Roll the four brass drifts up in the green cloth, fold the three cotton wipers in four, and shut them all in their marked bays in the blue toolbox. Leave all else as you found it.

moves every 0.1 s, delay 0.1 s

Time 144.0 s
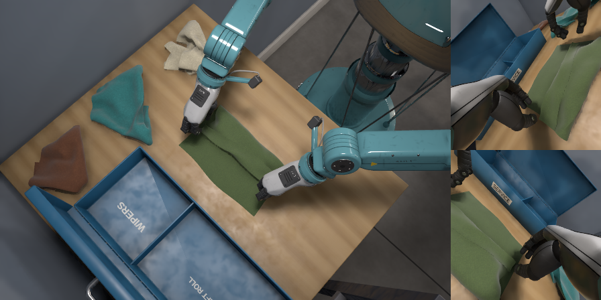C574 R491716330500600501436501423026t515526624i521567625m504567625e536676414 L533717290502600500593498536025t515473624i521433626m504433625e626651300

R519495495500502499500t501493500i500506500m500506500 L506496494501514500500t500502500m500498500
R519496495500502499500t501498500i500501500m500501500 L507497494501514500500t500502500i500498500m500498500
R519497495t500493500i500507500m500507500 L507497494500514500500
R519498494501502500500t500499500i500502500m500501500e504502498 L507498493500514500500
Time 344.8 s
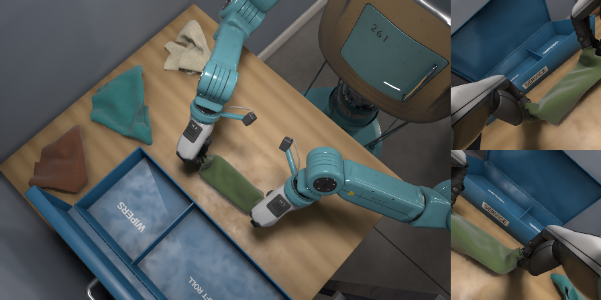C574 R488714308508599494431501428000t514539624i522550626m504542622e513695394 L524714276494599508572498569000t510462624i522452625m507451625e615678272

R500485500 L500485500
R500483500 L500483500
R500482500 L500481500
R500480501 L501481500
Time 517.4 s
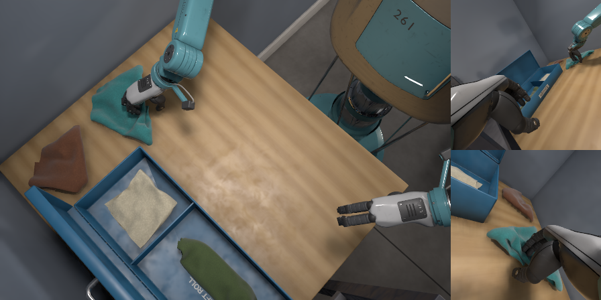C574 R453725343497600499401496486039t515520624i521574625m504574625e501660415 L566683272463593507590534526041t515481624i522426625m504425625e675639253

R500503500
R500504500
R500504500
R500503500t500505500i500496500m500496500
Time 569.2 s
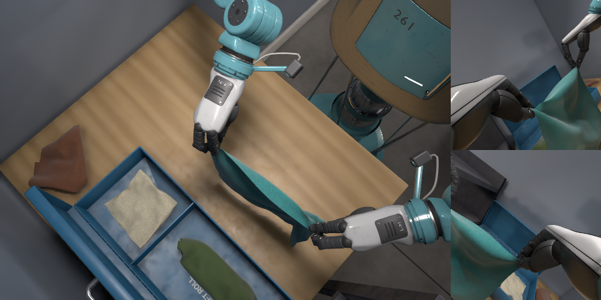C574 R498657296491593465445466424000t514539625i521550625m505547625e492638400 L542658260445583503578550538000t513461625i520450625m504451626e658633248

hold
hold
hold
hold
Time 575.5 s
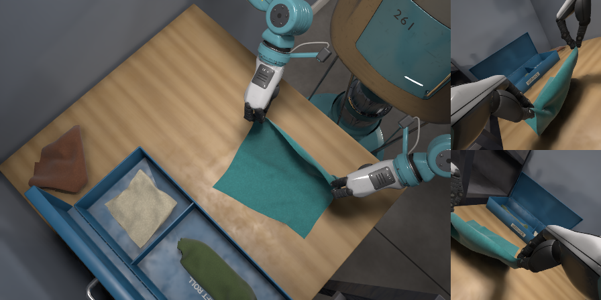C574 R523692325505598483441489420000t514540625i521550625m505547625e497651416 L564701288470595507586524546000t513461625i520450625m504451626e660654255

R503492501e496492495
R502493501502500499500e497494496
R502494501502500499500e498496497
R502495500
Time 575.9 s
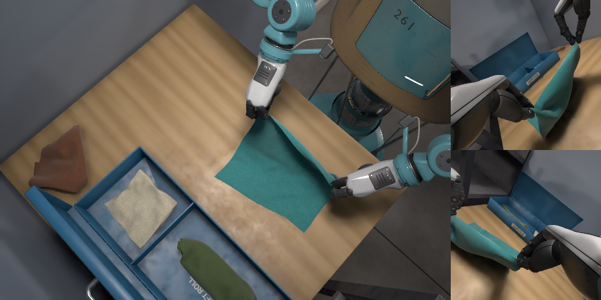C574 R524689325507599486441493419000t514540625i521550625m505547625e495649414 L564701288470595507586524546000t513461625i520450625m504451626e661654255

R500496500
hold
hold
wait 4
R499502500
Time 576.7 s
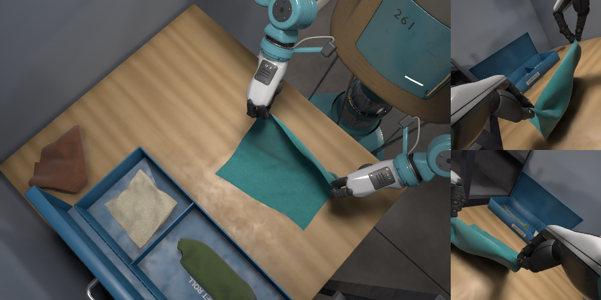C574 R524688325507599486441493419000t514540625i521550625m505547625e495648414 L564701288470595507586524546000t513461625i520450625m504451626e660654255

R498505500501499499500
R497508499 L499501499500500501500
R495511498
R494513497500499500500 L499502499499499501500
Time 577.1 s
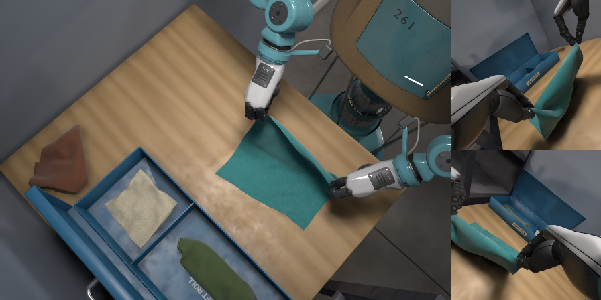C574 R523692325508599487442494419000t514540625i521550625m505547625e496649415 L564701288469595507585525546000t513461625i520450625m504451626e661654255

R494514496500498499500 L498502498499499502500
R493513495500498499500 L498502498500499502500
R493512495 L498502498500499502500
R494510494501498500500 L498502497499499502500
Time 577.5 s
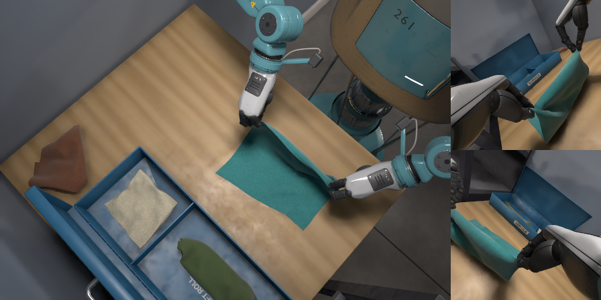C574 R520697323509599488444495417000t514540625i521550625m505547625e496650415 L563702287466594506584527547000t513461625i520450625m504451626e661655256

R493509493 L497502497
R491508491501498499500 L496502496499499502500
R491508490502498499500 L495503494
R490507489502498499500 L495504493499499502500
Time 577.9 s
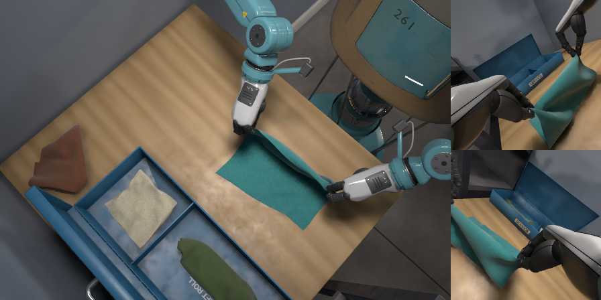C574 R516701319510599490446497416000t514540625i521550625m505547626e496651413 L561703285464593504583530548000t513461625i520450625m504451626e661656256

R490507489 L495504493499499503500
R490508490501498499500 L495504493500499503500
R490508490501498499500 L495505493499499503500
R491508490502498499500 L495506493499499503500
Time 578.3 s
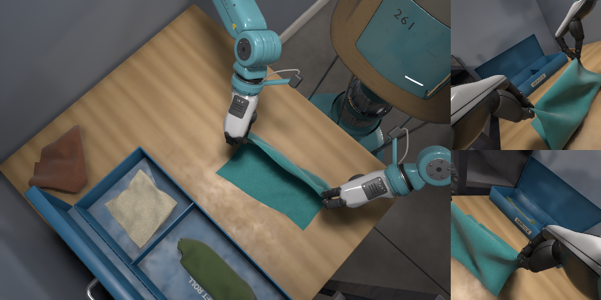C574 R512704315512599493449500414000t514540625i521550625m505547626e496651410 L559705282460592502581534548000t513461625i520450625m504451626e661658257

R491509491502498499500 L495506493499499503500
R491510491501498499500 L494507493499499503500
R491510491501499499500e499499491 L494508493498499503500
R491510491501499498500 L494509493498499503500
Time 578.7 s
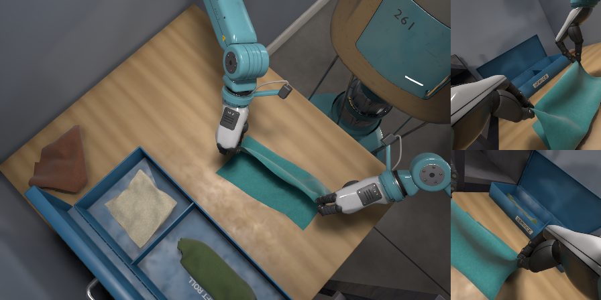C574 R509709311514599496451503413000t514540625i521550625m505547626e496652406 L556708279456590500578538549000t513461625i520450625m504451626e661660258

R491510490501498498500 L495510492499499503500
R492510491501498499500 L495510493499499503500
R492510491501498499500 L495511493498499503500
R492510492501498499500 L495511493498499503500e498506503
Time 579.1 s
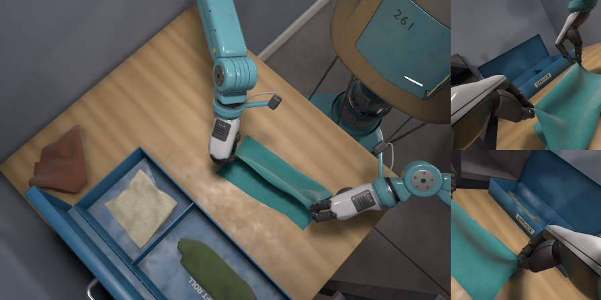C574 R505713307517599498453506412000t514540625i521550625m505547626e497652401 L554712276452588498576543549000t513461625i520450625m504451626e661664260

R492510492501498499500 L495510493498499503500e497505503
R493511493502498499500 L495511494499500503500
R493512493502498499500 L495512494499499503500
R493513493502498499500 L496512494499499503500
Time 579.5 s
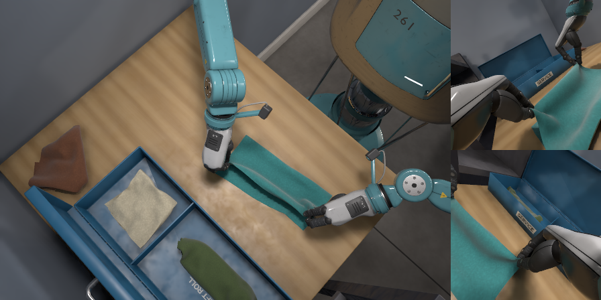C574 R502718304518598501456509411000t514540625i521550625m505547626e497653397 L551717273448586496574547549000t513461625i520450625m504451626e660666262

R492514492502498499500 L496513494499499503500
R493513493502498500500 L495512494499499503500
R494511494501498500500 L496511495499499502500
R496508496 L497508496499499501500
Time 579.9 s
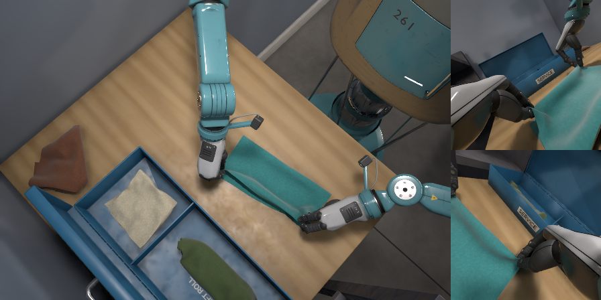C574 R500723301519598504459512410000t514540625i521550625m505547626e499655392 L549722271445583494571550549000t513461625i520450625m504451626e659670265

R497506497501499500500 L499506497499499501500
hold
hold
L500500500
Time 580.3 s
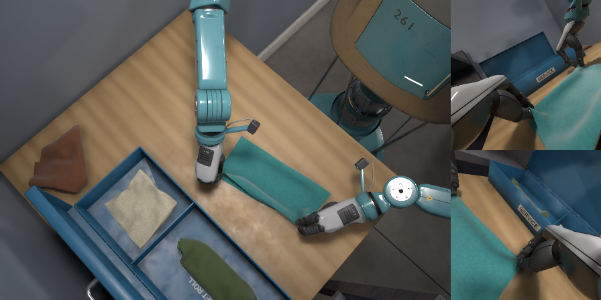C574 R499725300519598505460513409000t514540625i521550625m505547626e500655390 L549724270444583493570551549000t513461625i520450625m504451626e658672266

hold
Lt503480493m500506497
Rt502512496i499493497m500499498 Lt503485495i500508497m500503498
R499500500t501506498i500498499m500502499 L500500499t502492498i501503499m500500499
R498500499t501496499i500509501m500511500 L501500498501500499500t502502499i501491501m500491500
R498500498499500500500t501501500i500502500m500505500 L501499498501500498500t501498499i501498500m500497500
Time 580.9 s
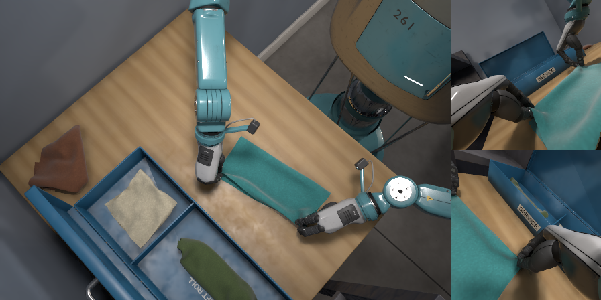C574 R498725300519598505460513409000t515539625i521553626m504551625e500655390 L549724270445583493570551550000t514461625i521448626m504449626e658671266

R498499498t500495500i500507499m500509500 L502499497501500498500t501504499i500492499m500492500
R498498499499500500500t500498500i500502499m500503500 L503499496t500501500i500498499m500498500
R498496499t500493500i500508500m500507500 L505499494501500498500t500507500i500493500m500493500
R497495499499500501500t500498500i500502500m500501500 L506499493502500498500t500503500i500498500m500498500
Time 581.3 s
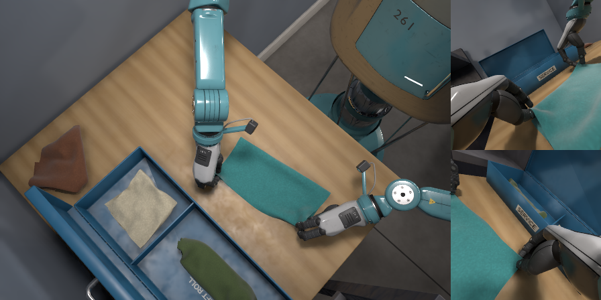C574 R497724300519598504460511409008t515536625i521558625m504559625e499655390 L550723268447585494572548550006t515463624i521442625m504442626e659669265

R497493500498501501500t500494500i500506500m500506500 L506498493502500497500t500508500i500493500m500493500
R496490502498501501500t500498500i500501500m500501500 L506495494501499497500t500502500i500499500m500499500
R496487504499502502500t500493500i500507500m500507500 L506492495501498496500t500507500i500493500m500494500
R495484505499503503500t500498500i500501500m500501500 L506491495501497495500t500502500i500498500m500498500e499486490
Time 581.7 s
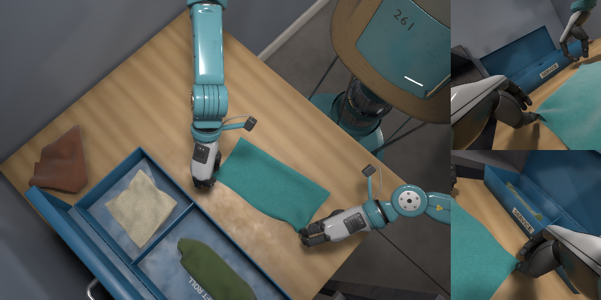C574 R496720300517599501458509410017t515531625i521563625m504563625e498654393 L553722266451587495573544552016t515469624i521438625m504438626e661666262

R494483505498504503500t500493500i500506500m500507500 L504490496501497494500t500507500i500493500m500493500
R493482506498504503500i500505500 L502489498501497493500t500502500i500499500m500498500
R491480508499506504500t500495500 L500488500501496493500t500507500i500494500m500494500
R489478511499508505500e494489513 L498485501502496492500t501502500i500499500m500499500
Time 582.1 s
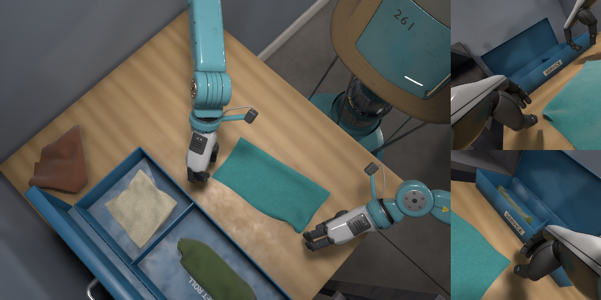C574 R492712303512599498451504413029t515525625i521569625m504569625e496651397 L554717264460591494574536557026t515474624i521433625m504432626e658661258

R485477515499510505500 L495483503502495491500t501507500i500493500m500493500
R482475517499511506500 L494482505502495490500t500501500i500498500m500498500
R482476517500512507500 L493483506503495490500t500505500i500495500m500495500
R483478515501511506500 L494484504503496491500t500502500i500498500m500499500
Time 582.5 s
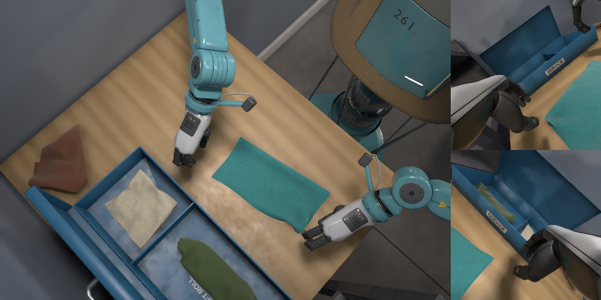C574 R485702310502600495438498422031t515524625i521570625m504570625e494646404 L553710266473596495574524563036t515478624i521428625m504428626e651656256

R487483511501509505500 L496487503502497493500t500503500i500497500m500497500
R491488508500506503500 L497491503501498496500
R496494504500503502500 L498496502500499498500
L499498500
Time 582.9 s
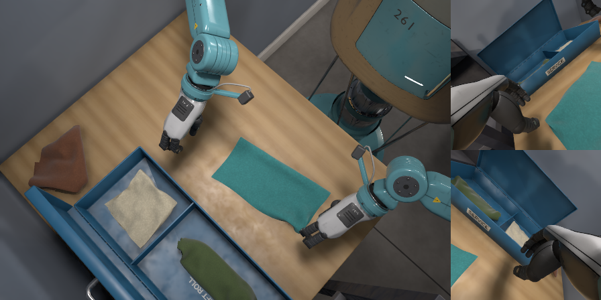C574 R481696313497600496431495428031t515524625i521570625m504570625e493644406 L552706268480598496573517566041t515481624i521425625m504425626e646655255

hold
hold
R498500500 L495499504500499499500
R497499499500499500500t500499500i500501500m500501500 L490499510500498497500
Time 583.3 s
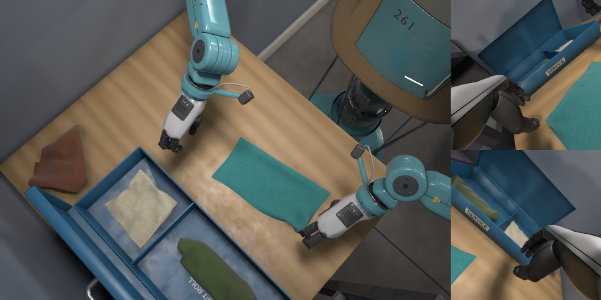C574 R481696313496600496431495428031t515524625i521570625m504570625e493644406 L551706268481598496573517566041t515481624i521425625m504425626e645655255

R494497498500497500500 L485498515500497496500e472501504
R492496498500496500500t500498500i500502500m500502500 L481498519500496495500e465501507
R490495497500495500500i500501500 L479498521500496494500e463502511
R489493496499495500500t500498500i500502500m500502500 L479498522501497494500e464503514
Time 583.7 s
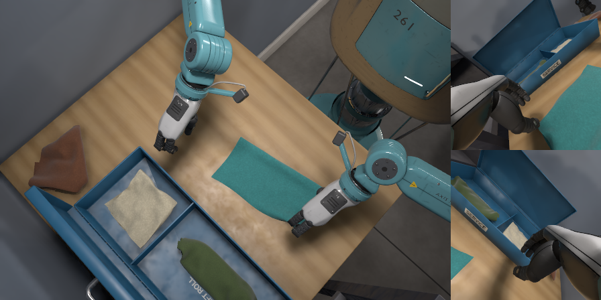C574 R477695312497600496435495425034t515523625i521571625m504571625e493643406 L544705275488599495570512570041t515481624i521425625m504425626e631656258

R488492496499494501500 L479499522501497495500e466502515
R487493496499494501500t500498500i500502500m500502500 L479499521500497496500e467501516
R487493496499494500500 L479499521500497496500e469500517
R487493496499494500500t501498500 L479500521501498497500
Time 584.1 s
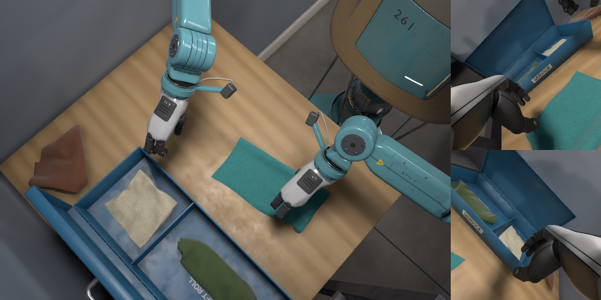C574 R472691310496600494442493419038t515521625i521573625m504573625e492641406 L535705285495600496568506573041t515481624i521425625m504425626e617656265

R487493496500494501500i500501500m500501500 L478500520502498498500
R489494496500494501500t500498500i500501500m500501500 L478500520502499498500
R490494496499495500500 L478502520501499498500
R491495497499496500500t500499500 L479503520501499499500
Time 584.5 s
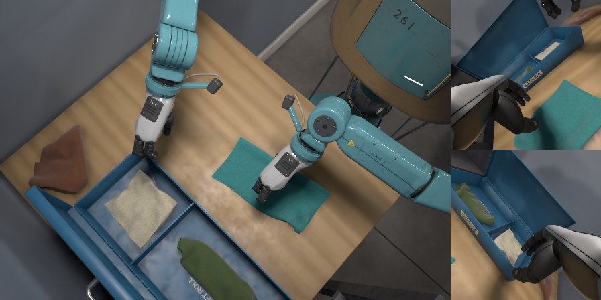C574 R467689309496600493449492415040t515519625i521574625m504574626e492639405 L526705293499600498566502575041t515481624i521425625m504425626e606657274

R494496498499497500500 L479505519501500499500
R497498498500498500500 L479507518501500499500e480498521
R498499499 L479509518e481498522
L479510517501499500500e482499524
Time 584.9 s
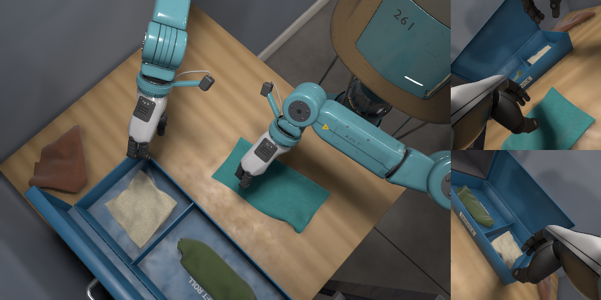C574 R465688308496600493451492413041t515519625i521574625m504575626e492639404 L517708301501600500566500575041t515481624i521425625m504425626e597656284

L479512517
L481515516501500500500
L485520513
L489523509
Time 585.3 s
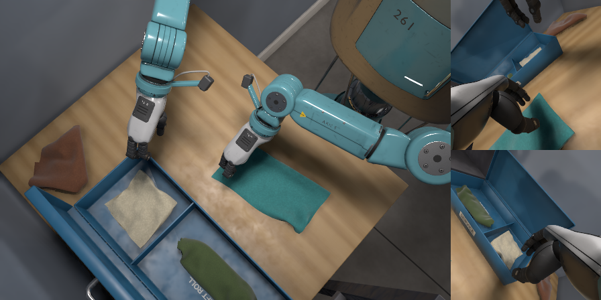C574 R465688308496600493451492413041t515519625i521574625m504575626e492639404 L509715308501600501566498576041t515481624i521425625m504425626e591657295

L493523505500500500500
L496521502
L498517501
L499512500
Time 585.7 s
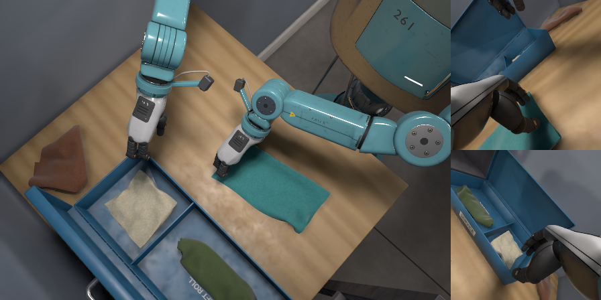C574 R465688308496600493451492413041t515519625i521574625m504575626e492639404 L507724309502600501565498576041t515481624i521425625m504425626e590659302

L499506500
hold
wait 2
L501501500
L501503500
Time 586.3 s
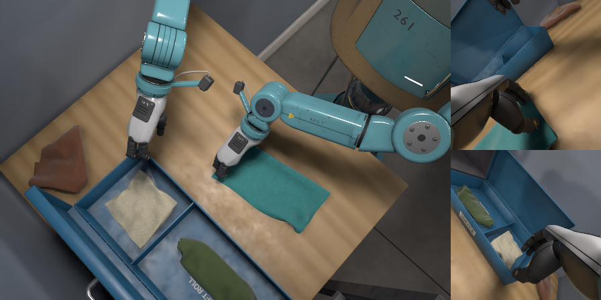C574 R465688308496600493451492413041t515519625i521574625m504575626e492639404 L507725309501600501566498576041t515481624i521425625m504425626e590660303

L500505500
L500505500
L500505500
hold
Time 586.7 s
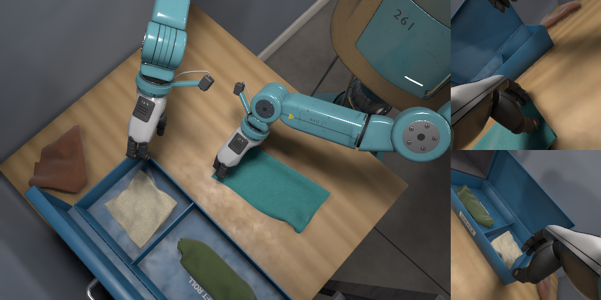C574 R465687308496600493451492413041t515519625i521574625m504575626e492639404 L507726309501600501566499576041t515481624i521426625m504425625e590660303

L501505501t500494500i500504500m501505500
hold
Li500504500
R500500500 Lt500495500i500504500m500505500
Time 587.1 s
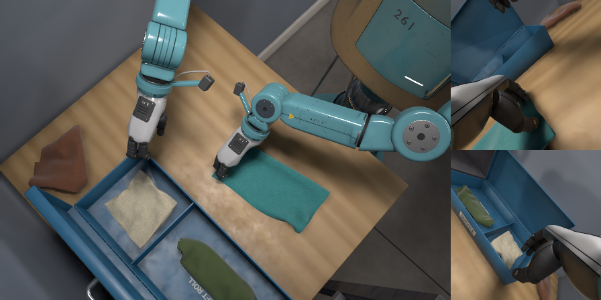C574 R465688308496600493451492413041t515519625i521574625m504575626e492639404 L507727309500600500566499576034t515477624i521428625m504429625e590660303

L501504501t500496500i500504500
Lt500496500i500504500m500504500
L501504500t500495500i500504500m500504500
Lt500495500i500504500m500504500
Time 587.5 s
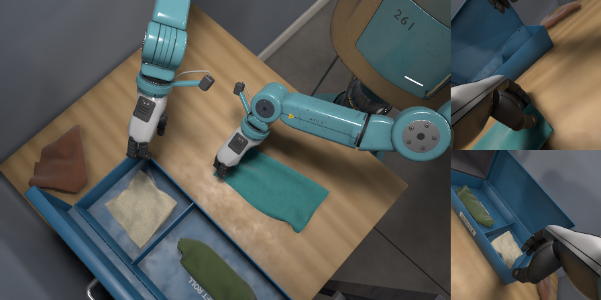C574 R465687308496600493451492413041t515519625i521574625m504575626e492639404 L507727309501600501566499575026t515473625i521431625m504433625e590660304

Lt500495500m500504500
Lt500495500i500504501m500504501
Lt500495500m500504501
Lt501495500i500504500m500505500
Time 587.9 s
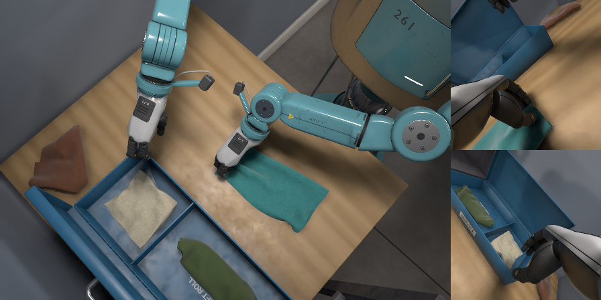C574 R465687308496600493451492413041t515519625i521574625m504575626e492639404 L506726309501600501566499575017t515468625i521435626m504438625e590660304

Lt500495500i500507500m500506500
Lt500495500m500506500
Lt500494500i500506500m500505500
Lt500494499i500507499m500506499
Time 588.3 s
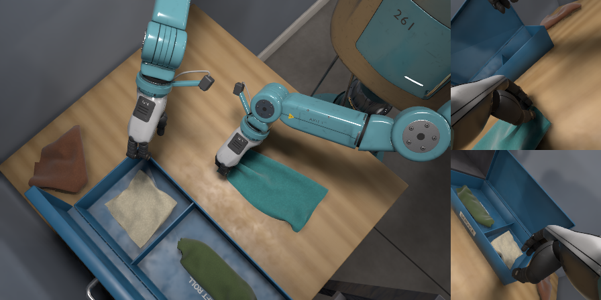C574 R465687308496600493451492413041t515519625i521574625m504575626e492639404 L506726309500600501566499575007t515463625i521441626m504443626e590660304

Lt500493499i500507499m500504499
Lt500496499i500507500m500502499
Li500506500m500501499
Lt501493498i500503499m500503499
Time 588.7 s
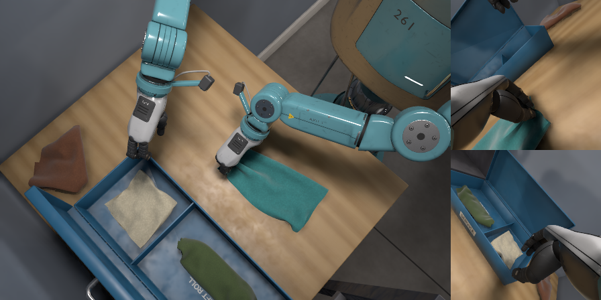C574 R465687308496600493451492413041t515519625i521574625m504575626e492639404 L506726309501600501566499575003t515463626i521445627m504444626e590660303

Lt501488496i500506497m500505498
Lt501485496i500507497m500506498
Lt501486496
L502504501
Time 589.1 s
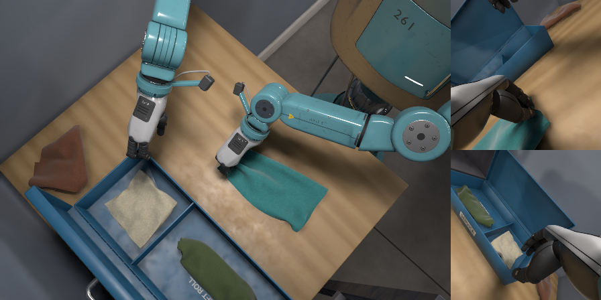C574 R465687308496600493451492413041t515519625i521574625m504575626e492639404 L507726309501600501566499575001t515461625i522445626m504445626e590660303

Li499508497
hold
hold
L501505500
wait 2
L501501500t501485495i499509496m501506497
L501502500t501481493i499512495m501508496
L501501500
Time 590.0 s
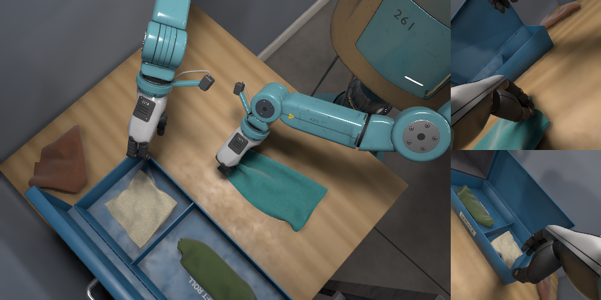C574 R465688308496600493451492413041t515519625i521574625m504575626e492639404 L507726309501600501566498575000t516460625i521445626m504445626e590660303

L501498500
L501496500
L500493500
L500491500m500507497
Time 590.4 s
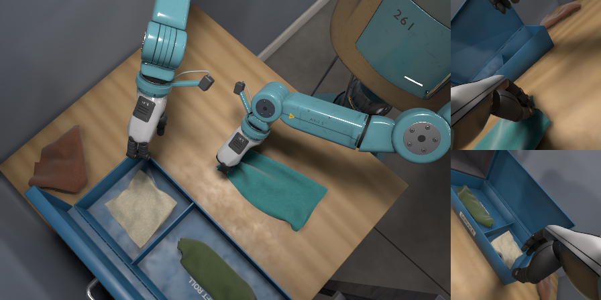C574 R465688308496600493451492413041t515519625i521574625m504575626e492639404 L507725309501600501566498576000t516460625i522445626m505446626e590660302

L500490500
L502490498502500502500
L505491497503499504500
L507492496504499505500t501481493
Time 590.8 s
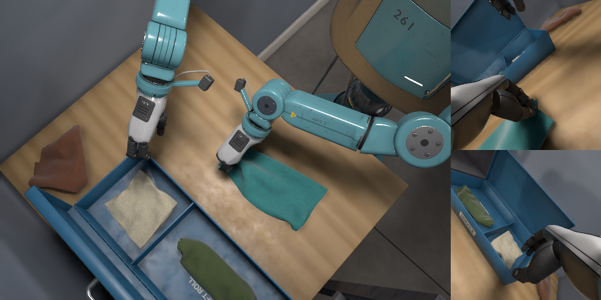C574 R465687308496600493451492413041t515519625i521574625m504575626e492639404 L508721309499600503565498576000t516460625i522445626m504446626e592660297

L506492496504499505500
L506492496504499505500
L506493497503499505500
L504495498502500503500
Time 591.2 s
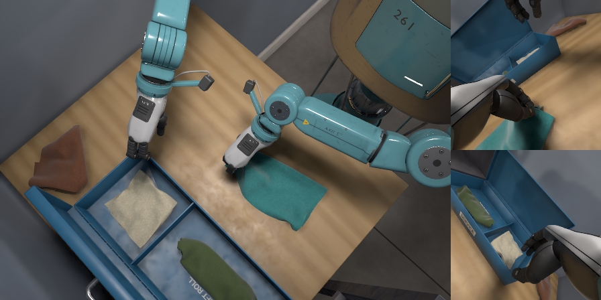C574 R465687308496600493451492413041t515519625i521574625m504575626e492639404 L510717308492599508564499577000t516460625i522445626m504446626e597662290

L501498499501500501500
L500500500
hold
hold
hold
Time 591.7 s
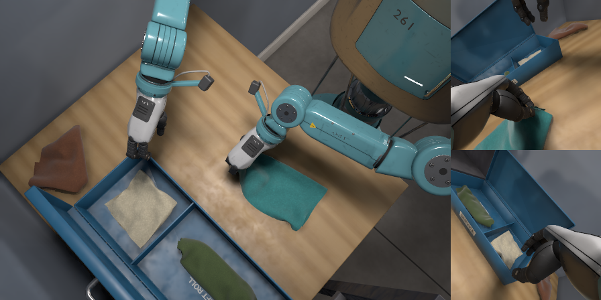C574 R465687308496600493451492413041t515519625i521574625m504575626e492639404 L511716307490599510564499577000t516460625i522445626m504446626e598662289

L501498499501500501500e500496495
L503495498502500502500e502494490
L505491497503499502500e506496487
L507489496504499503500
